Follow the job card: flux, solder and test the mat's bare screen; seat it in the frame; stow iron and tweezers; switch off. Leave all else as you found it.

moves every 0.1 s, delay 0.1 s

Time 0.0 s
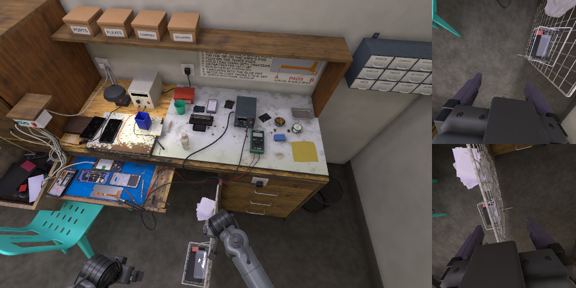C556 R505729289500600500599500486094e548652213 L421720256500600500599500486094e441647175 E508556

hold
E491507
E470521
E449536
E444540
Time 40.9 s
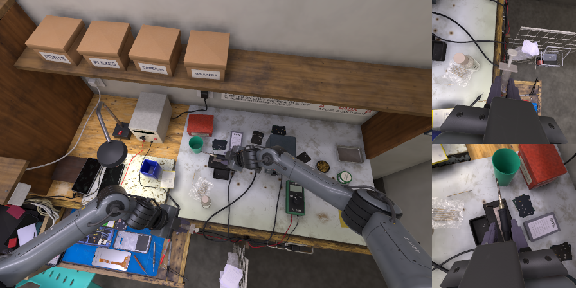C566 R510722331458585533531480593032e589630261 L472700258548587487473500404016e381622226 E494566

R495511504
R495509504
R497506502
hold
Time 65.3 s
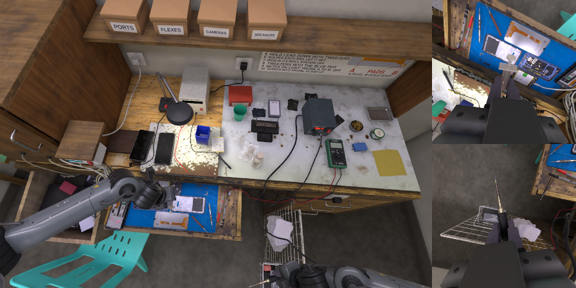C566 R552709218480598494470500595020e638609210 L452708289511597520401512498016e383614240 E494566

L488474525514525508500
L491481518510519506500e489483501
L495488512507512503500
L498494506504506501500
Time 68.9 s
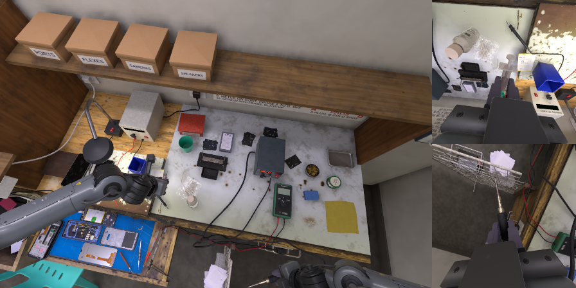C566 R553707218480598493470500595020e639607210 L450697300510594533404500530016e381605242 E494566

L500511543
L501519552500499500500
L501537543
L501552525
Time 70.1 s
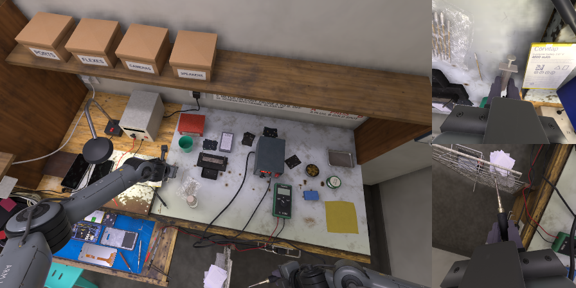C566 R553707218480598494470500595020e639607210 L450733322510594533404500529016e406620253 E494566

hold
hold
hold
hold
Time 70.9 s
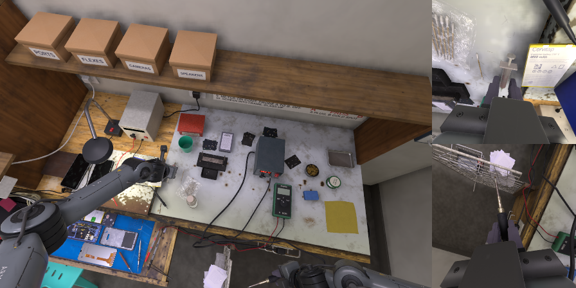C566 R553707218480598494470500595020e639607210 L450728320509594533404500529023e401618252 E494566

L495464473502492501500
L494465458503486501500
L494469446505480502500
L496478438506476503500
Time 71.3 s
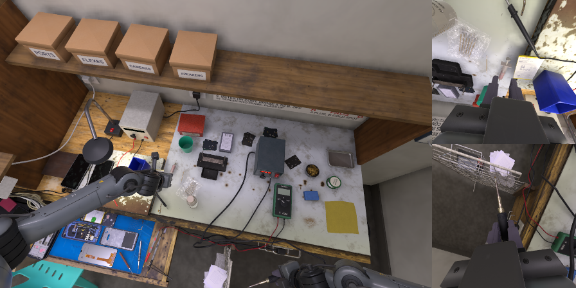C566 R553707218480598493470500595020e639607210 L447713303500592539400497509026e386614240 E494566

L499489434506475502500
L503502434506475502500e495509479
L505511433506475503500e505510494
L507516432505476502500e515511509
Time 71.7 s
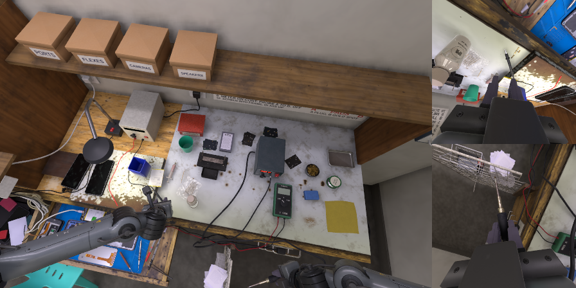C566 R553707218480598493470500595020e639607210 L448712274481588544405494471026e383617231 E494566

L506518432505476502500
L504518435506476503500
L504521434505477503500
L504526435505477503500
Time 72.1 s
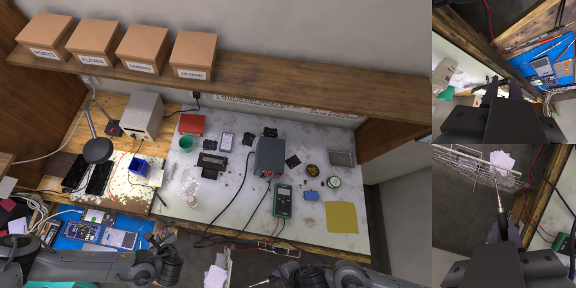C566 R553707218480598494470500595020e639607210 L450720245463583541422495438026e396625237 E494566

L503531437505477503500
L502534442505477503500
L501534449505479502500
L500526462504485501500
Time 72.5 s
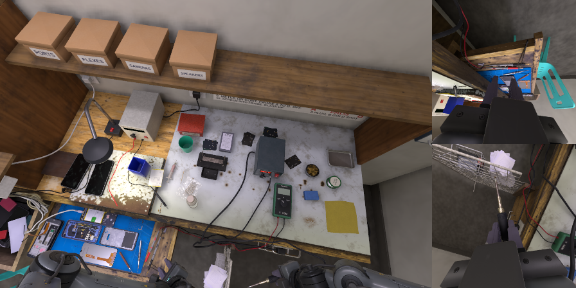C566 R553707218480598493470500595020e639607210 L450735219447578532448499415026e410640224 E494566

L500517476502491501500
L499508490500495501500
L500502498
hold
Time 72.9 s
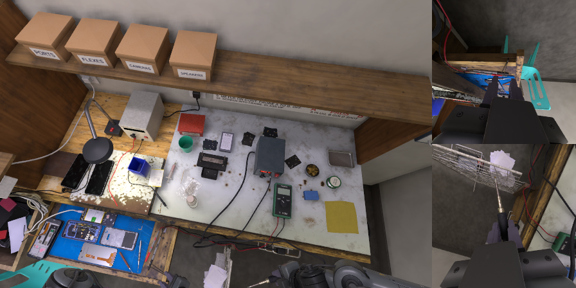C566 R553707218480598494470500595020e639607210 L450739212443577528456500410026e413643218 E494566

hold
L501500500
hold
hold
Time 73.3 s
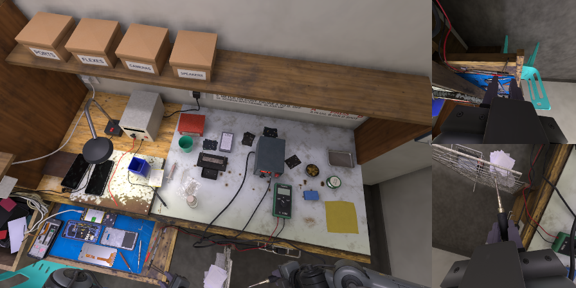C566 R553707218480598494470500595020e639607210 L450739212443577528456499410026e413643218 E494566

hold
L493510504
L487519507501500499500
L484520507
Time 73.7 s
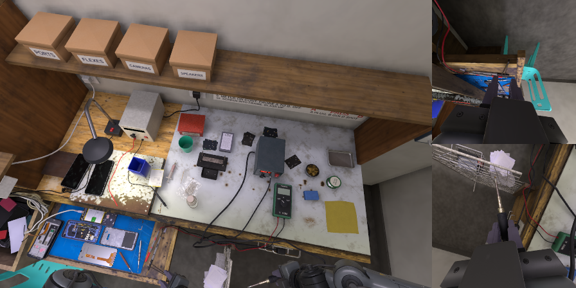C566 R553707218480598494470500595020e639607210 L448743214443577528456500410026e413643217 E494566

L486519506
L489516505
L492511505
L495506503
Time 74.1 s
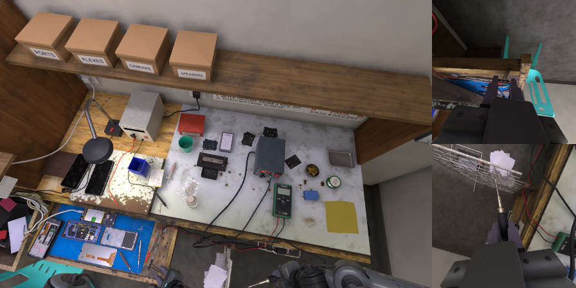C566 R553707218480598494470500595020e639607210 L442750217443577529456501410026e412643216 E494566

hold
hold
L501500500500501500474
hold
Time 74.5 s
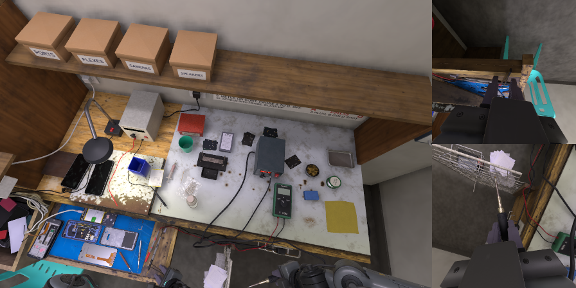C566 R553707218480598494470500595020e639607210 L442751217444577529455501411026e413643216 E494566

hold
hold
hold
hold
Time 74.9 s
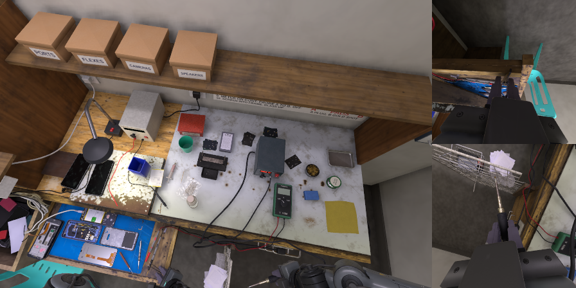C566 R553707218480598494470500595020e639607210 L442751217444577529455501411003e413643216 E494566

hold
hold
hold
hold
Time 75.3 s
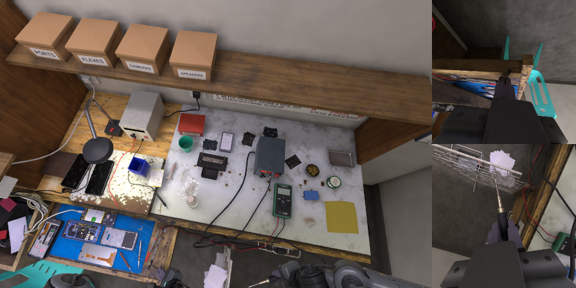C566 R553707218480598494470500595020e639607210 L442751217444577529455501411002e413643216 E494566

L500490500
L501479501
L506471508498505499500
L514466516496511498500
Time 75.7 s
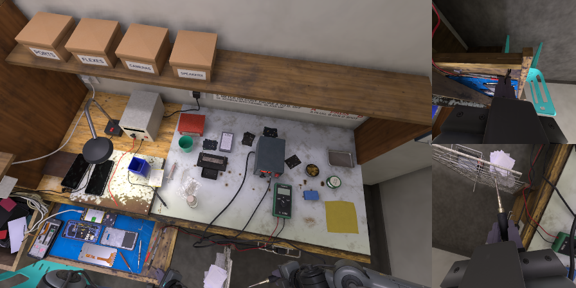C566 R553707218480598494470500595020e639607210 L443743218445578530452500412002e408641220 E494566

L524464528494519497500
L533466535492525497500
L534469536491527496500
L531472532492524496500
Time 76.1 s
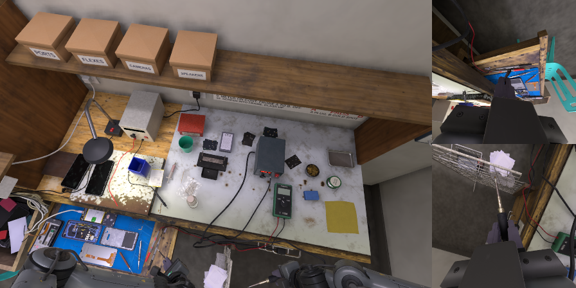C566 R554707218480598494470500595020e639607210 L456728232461585536425494434002e403633232 E494566

L522479524495518497500
L515487515497511498500
L508494507498505499500
hold
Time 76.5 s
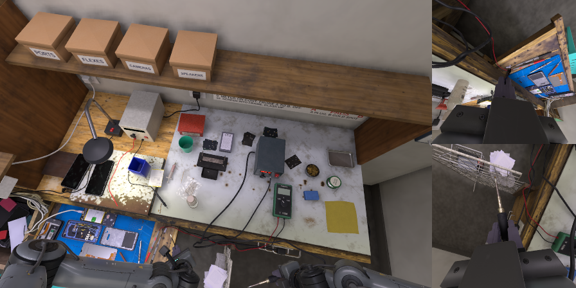C566 R553707218480598494470500595020e639607210 L463721239471588537414493450002e401631234 E494566

hold
hold
B500501500
B499505501
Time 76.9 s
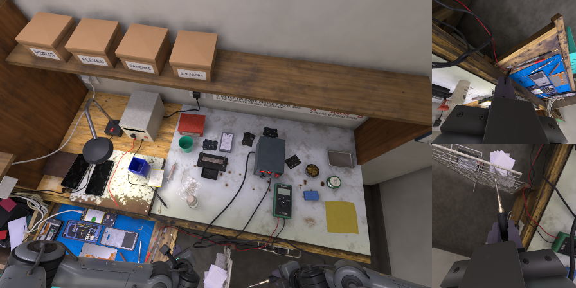C566 R553707218480598494470500595020e639607210 L463721239471588537414493450002e400631234 E494566

B497512503
B494521504
B492530506
B490538508
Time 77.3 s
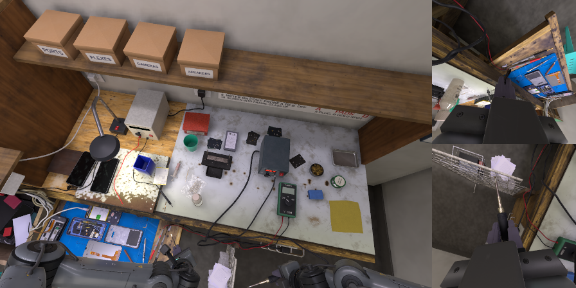C566 R549706219480598493468500595020e635605212 L459720238470588537415493448002e396629231 E494566

B489545509
B487551511
B485555512
B484559512
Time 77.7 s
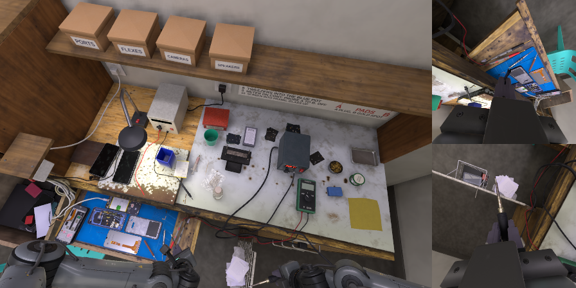C566 R552710217480598493469500595020e638609210 L461724237471588537414493449002e398633231 E494566

B484563513
B484565514
B483566514
B483565514
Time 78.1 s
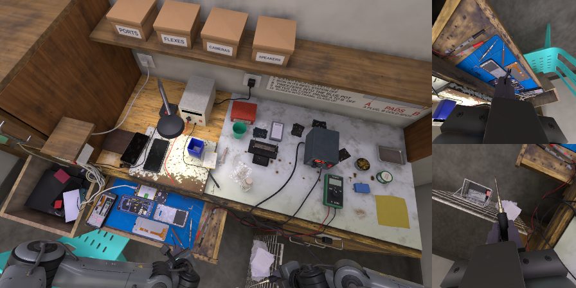C567 R545709214480598493468500595020e632609208 L455723233470588537415493448002e392633227 E494566

B483563513
B484560512
B485556512
B487552511
